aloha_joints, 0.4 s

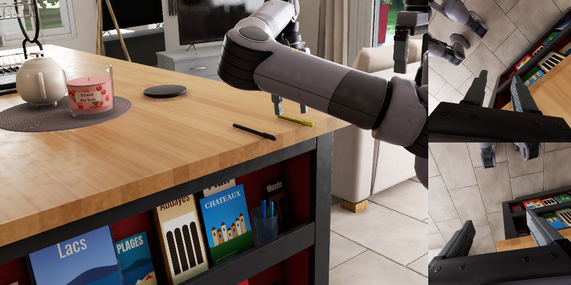R joints 120 31 -82 109 -57 102 -97, 326 -114 1034, 0 0 -100, 0 100 0, 94. L joints 114 40 -94 97 117 -104 4, 407 200 977, -15 1 -99, 81 57 -12, 44. Torso joints 254. Camera -361 941 1272, 78 -54 -33, -59 -81 -5
[1.990, 0.702, -1.641, 1.690, 2.042, -1.815, 0.062, 0.47, 2.101, 0.549, -1.435, 1.908, -0.996, 1.784, -1.686, 1.00, 0.254]

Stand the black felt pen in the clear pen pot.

[1.901, 0.638, -1.573, 1.640, 1.936, -1.840, -0.644, 0.41, 2.103, 0.706, -1.415, 1.998, -0.976, 1.832, -1.736, 1.00, 0.254]
